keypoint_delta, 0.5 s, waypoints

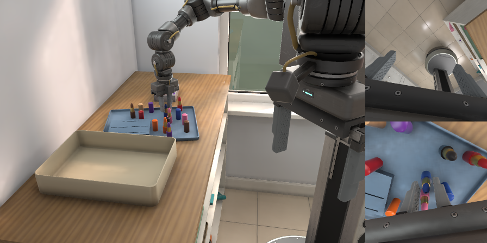R -88 604 1301, 0 100 0, 78 0 62, 27. L 161 259 370, 0 100 0, -43 0 90, 110. Base. Camera 1519, -1 46 89, 100 3 0

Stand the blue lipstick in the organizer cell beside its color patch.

R499500500514500510487499489 L500500500 B500500500
